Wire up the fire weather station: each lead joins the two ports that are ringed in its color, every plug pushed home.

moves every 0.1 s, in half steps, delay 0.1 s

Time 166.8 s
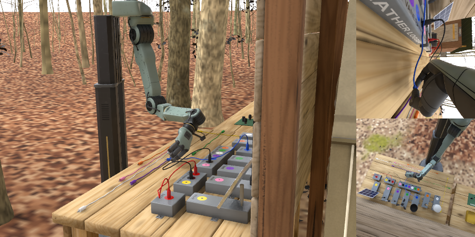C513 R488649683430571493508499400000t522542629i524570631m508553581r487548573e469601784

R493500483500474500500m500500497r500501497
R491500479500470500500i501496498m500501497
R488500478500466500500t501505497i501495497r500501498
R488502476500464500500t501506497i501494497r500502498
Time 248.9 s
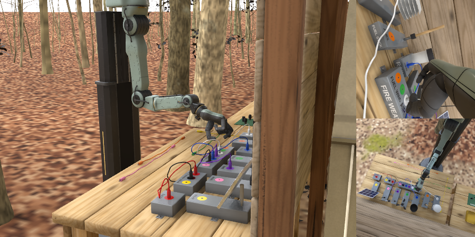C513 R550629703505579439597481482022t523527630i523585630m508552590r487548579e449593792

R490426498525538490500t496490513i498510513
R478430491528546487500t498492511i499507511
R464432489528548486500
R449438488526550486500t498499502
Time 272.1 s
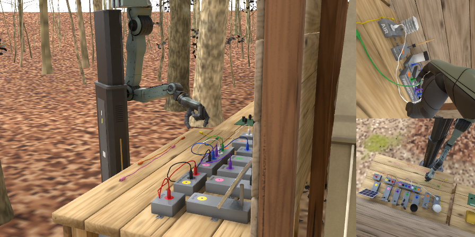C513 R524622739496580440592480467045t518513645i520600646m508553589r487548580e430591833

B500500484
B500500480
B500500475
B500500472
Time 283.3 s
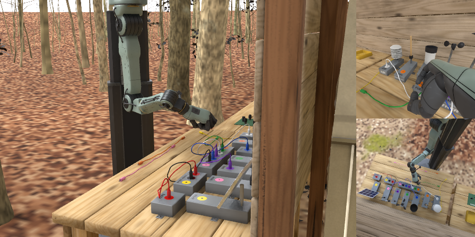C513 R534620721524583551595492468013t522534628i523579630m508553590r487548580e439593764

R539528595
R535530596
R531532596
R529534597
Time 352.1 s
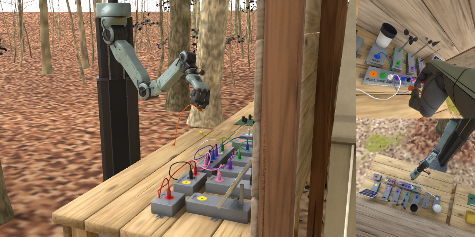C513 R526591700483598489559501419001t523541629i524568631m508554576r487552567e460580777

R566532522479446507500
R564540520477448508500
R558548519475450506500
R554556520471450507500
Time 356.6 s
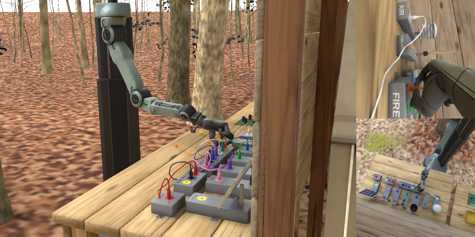C513 R558640707529567432596480521000t520542627i525568632m508554576r487552567e448593791

R500512500500500500500t503513494i503486492
R498502500t500501500i500499500
R498502500t499499500i498501500
R498500502t500500499i497500500
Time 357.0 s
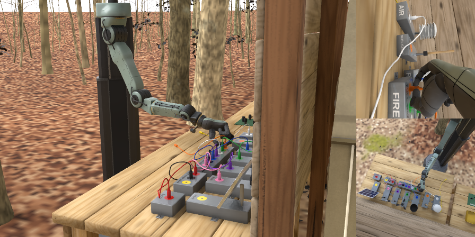C513 R558640708529567432596480521000t520542628i526569632m508554576r487552567e448593792

R497492509506500501500t500499500i499500500
R495482517513500504500
R491470532519500505500t500495500i500504499
R487462547521500505500t501492502i499509499m500499505r500498504
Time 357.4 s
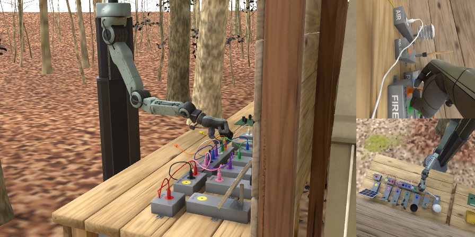C513 R557637711528572436596481520001t520541627i524569632m508554576r487552567e447594793

R485454561519500505500t502489502i499511498m500498508r500499506
R482446568517500505500t502488502i499511499m500498509r500499506
R489432544524498508500t501489501i499510499m500500507r500499506
R495420517534494511500t498489506i498510501m500501505r500498505
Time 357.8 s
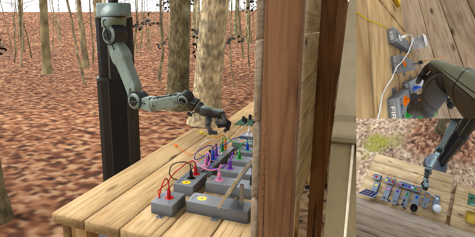C513 R554627724525581448597481517020t522528629i523583631m508551585r487550574e444597797

R498410500541490514500t496489511i497510507m500501503r500498505
R492408499545490515500t498489515i497510513m500500502r500499503
R466424505547490515500t500492512i499504512
R437454512547490515500t501497507i499504508
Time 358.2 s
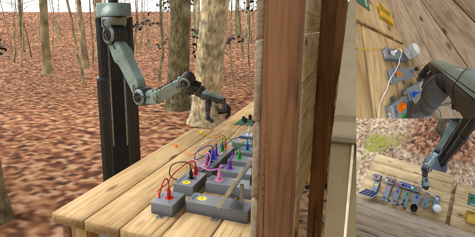C513 R552609727519595476597485518042t519513644i519597642m508552589r487548579e452589786

R421494512547490517500t501501501i500502503
R417528513549490517500t498503497i500500498
R419550513549490517500t500506490i501495491
R423558514549490517500t502509482i502493486
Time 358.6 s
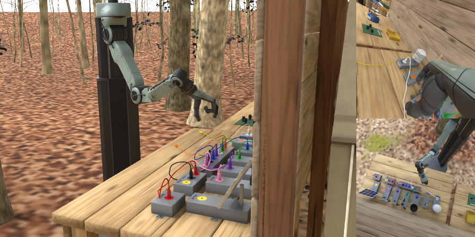C513 R536609731510599507597488520043t519513647i519598646m508552589r487548580e450585777

R426560516549490517500t503510485i502492488
R426562516547490515500t502510492i502491494
R426564518541490514500t501510498i502490498
R428564519534492513500i501494499
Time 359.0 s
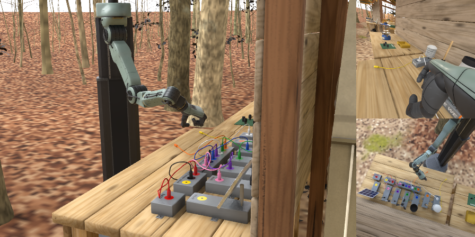C513 R517623737496589546597491524022t522528629i522586631m508552589r487548580e445584771

R430564521521496507500i500495500
R430562521509498503500t500500499
R441556521
R458544515t500497500
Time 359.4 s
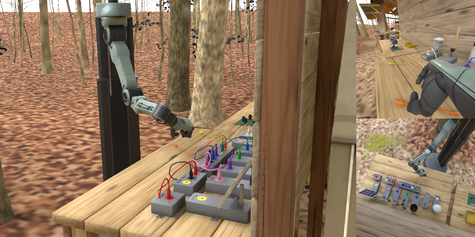C513 R502637742492581558596491526014t522533629i523579631m508552589r487548580e439587772

R479528507t500501500i500497499m500500498r500500498
R494510501i500500499m500500501r500500501
Rt500502500i500501500m500500501r500500501
hold
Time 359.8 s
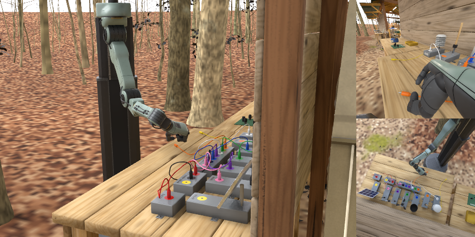C513 R497642744491581557596492526013t522533628i523578630m508552589r487548579e435590775

R500500502
R501508508500494500500
R501520518500488500500
R500530528498482500500
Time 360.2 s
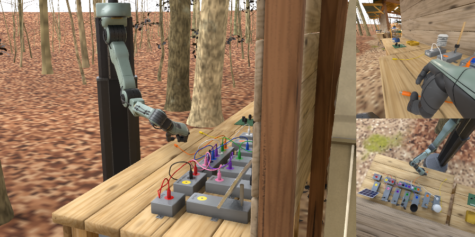C513 R497643745489581557595492529013t522533629i523579631m508552590r487548580e436590775

R502538536498476500500
R501536532500482500500
R499530518500492500500
R497522509
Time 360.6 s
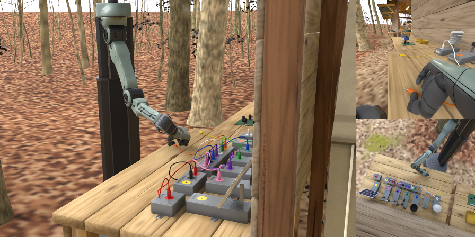C513 R497651752482582555590492542013t522533629i523579631m508552590r487548580e439589775

R497514505i500499500
R499510504t500504500i500495500
R500506502t500505500
Ri501495500
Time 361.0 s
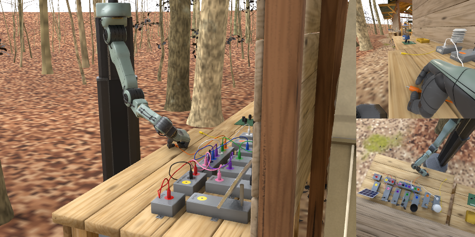C513 R497654753482582555590492542010t522535629i523576631m508552590r487548580e439589776

R500500498i501495500
Rt500501500i501495500
Rt500502500i500495500
Rt500503500i500495500
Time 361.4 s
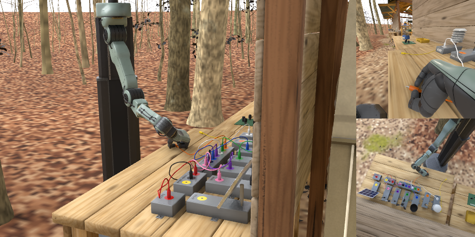C513 R497654753482582555590492542003t522539629i525570631m508552590r487548580e439589776

Rt500504500i500495500
Rt500500499i500499500
Rt501503498i501497497m500500499r500500498
R500496500t501506497i502494496m500499496r500500496
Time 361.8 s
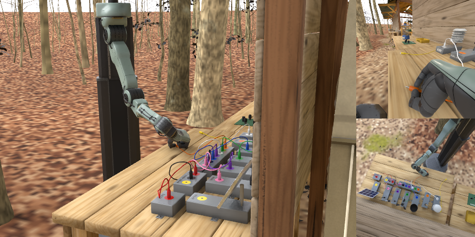C513 R497654753482582554590492542001t522540629i524567631m508552590r487548580e439589776

R500488500t501508496i502492495
R500476500500498500500t500505498i500494497m500500496r500500496
R498468502t500503499i500496498m500500496r500500497
R500476502m500500496r500500497
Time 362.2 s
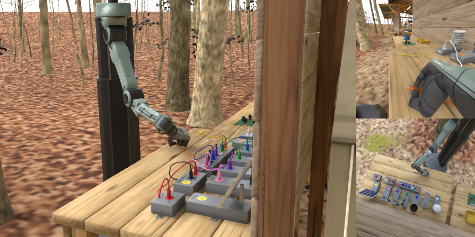C513 R497650753481582554590492543000t523540628i525567631m508552585r487548575e439589776

R500490500m500500496r500501497
Rm500500496r500501497
Rt500505499i501495498m500500496r500501497
hold
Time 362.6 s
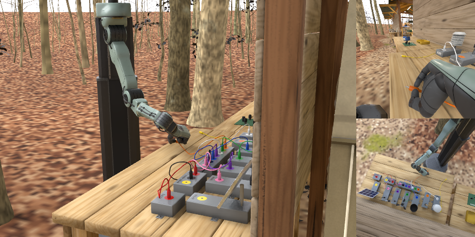C513 R497648753481582554590492543000t523540628i525567631m508552579r487549571e439590777

R508488499492502499500t500505498m500501498r500501498
R522468497479504497500
R540454494469506493500i501494497m500502499r500501498
R555450491462508490500r500501499
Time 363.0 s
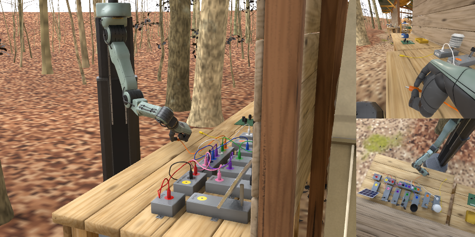C513 R500644752483587546591495542000t522541629i525567631m508553577r487550569e438592780

R565448490458510488500
R573448489453512487500
R581448487449512488500
R583450489447510486500t501506497i501494496
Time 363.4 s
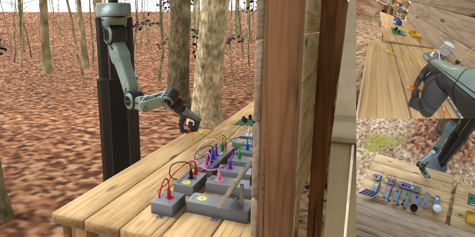C513 R516633747493599514594501535001t522540629i525567631m508554576r487551568e439595788

R585452489447510486500t501507497i501493496
R587454488447512486500t501508496i501492495
R591458486447512486500t501509496i501491495
R591464488447512486500t501510495i502490494
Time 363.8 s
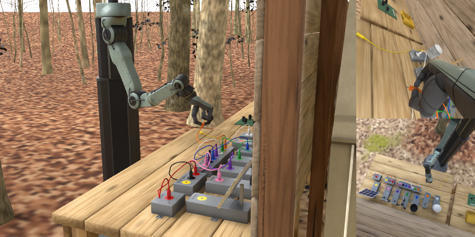C513 R535622743502597475597505525001t523540629i524567631m508554576r487551568e444596795

R593468488447512486500
R595472489445510486500
R595478489445510486500
R590488492449510488500
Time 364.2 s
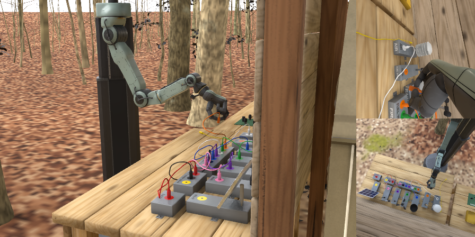C513 R556614738506579439599504514001t523541629i525567631m508554576r487551568e451595801

R584494493456508489500
R580512496464506491500
R578530496475504494500
R568550497485500496500
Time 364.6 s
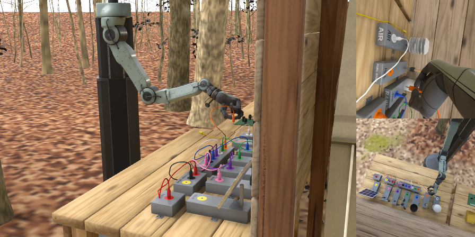C513 R575613735505557418600501507001t523541629i525567631m508554576r487551568e460591805

R549576501
R527590502
R510580502
R502554500
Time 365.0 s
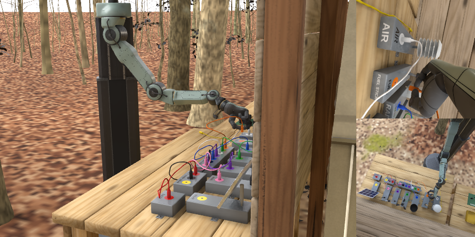C513 R584628735506553416600500507001t523541629i525567631m508554576r487551568e469585805

R498528500
R498508498500500500500t501508496i502491495m500500499
Rt501505498i501494497r500501499
Rt500504498i500495497
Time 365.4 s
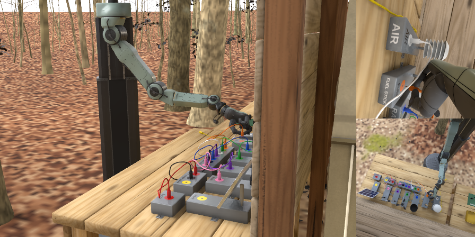C513 R584633735506553415600500507001t523541629i525567631m508554576r487551568e470584805

Ri500495497
hold
Rm500500501r500500501
hold
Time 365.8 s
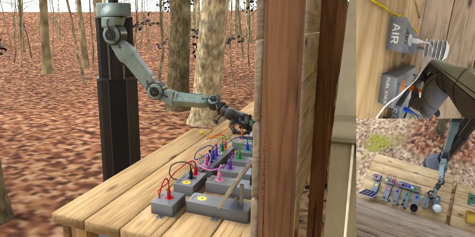C513 R584633735506553416600500507001t523540629i525567631m508554576r487552567e470584804

hold
R500504502496500501500
R500508502494500503500
R500510502
R500508500
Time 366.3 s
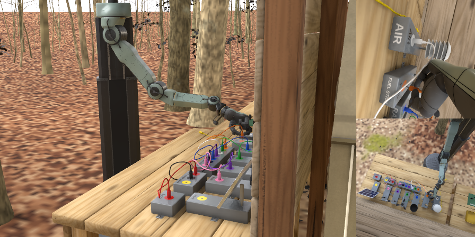C513 R584635735505551414600501507001t523540629i525567631m508554576r487552568e471584805

R500510500
R500508500
R500504500
hold
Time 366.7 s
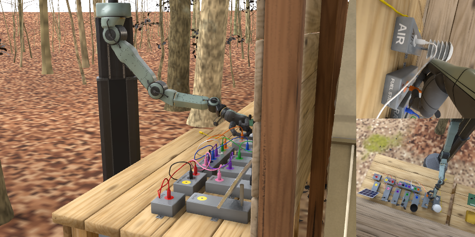C513 R584636735505551414600501507001t522540629i525567631m508554576r487552568e471583805

Rt500507498i501494497
Rt501508497i502493496
R500504498500500498500t501510496i502490495r500499500
R498504498507500493500t502517491i503483490m500500501r500499501
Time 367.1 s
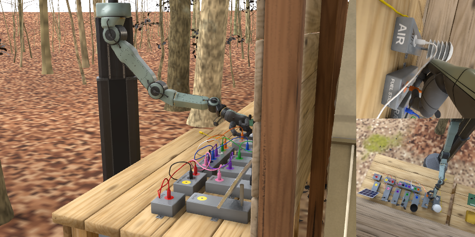C513 R585636735506551414600501507001t522541629i525567631m508554576r487552568e471583805

R498504498516500487500t504525485i505476483
R497504496522500484500t504527484i505475481
R497506496522502482500t505527484m500500499r500500499
R498506498522502482500
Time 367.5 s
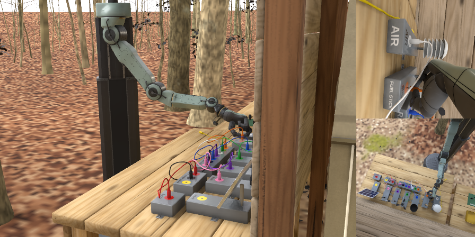C513 R584637735510559420599492507000t521541629i525567632m508554577r487551569e469585803

R500508500520500485500
R500510500513500490500
R500512500
R500518502
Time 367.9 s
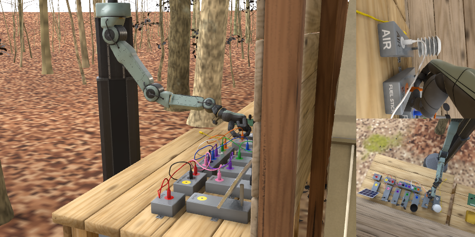C513 R584637735516567428598480504000t520542628i525567633m508554576r487551568e466586802

R500522502
R500526502
R500524500
R500526498
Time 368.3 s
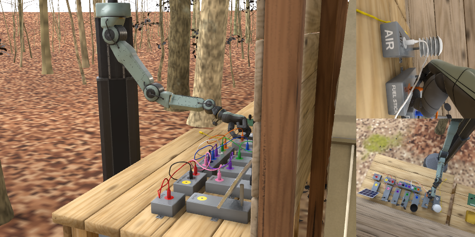C513 R584639735517567428598480504000t519542628i525568633m508554576r487551568e466586802

R502528498
hold
hold
R502522498
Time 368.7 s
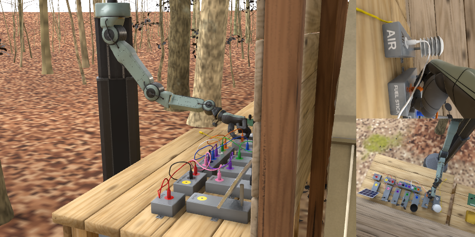C513 R584641735517567428598480504000t518542627i525568633m508554576r487551568e467586802

hold
hold
R500510500t508526486i506474480
R498502500500500500500t507520490i504479485m500500502r500500502
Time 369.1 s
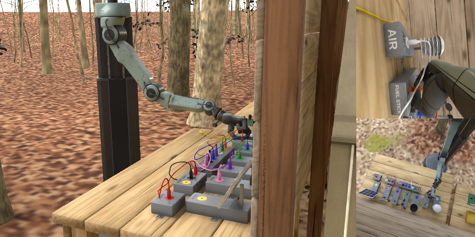C513 R584641735517567428598480504000t518542627i525568633m508554576r487551568e467586802

R500500500t505507497i501494493m500499507r500499506
R500498502t504495500i499508497m500497510r500497509
R499486506504500499500t504492501i498511498m500498509r500499507
R500468512510500500500t503491502i499512500m500500506r500499507
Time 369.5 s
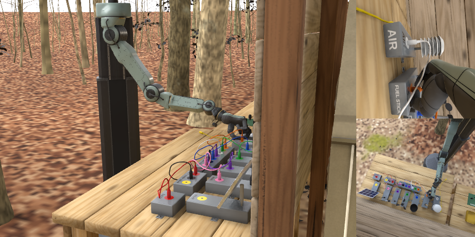C513 R584640736517568428598480504002t521540627i524571630m508551585r487549575e466587802

R498448514514500502500t500495501i499505501
R499432516514500502500t500499500m500501502r500499502
R499418516514500502500i500499500
R497410517514500502500t500498500i500502500
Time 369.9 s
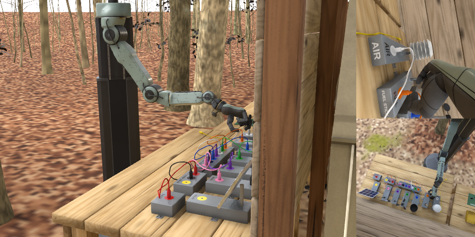C513 R584628739516575435598480502013t522534629i523579631m508552589r487548580e464588803

R495412519524496508500t500494500i500505500
R492420526533490517500t500491501i499508500
R483424537540486522500t499490502i498510502
R473432549542484522500t496490508i497510507
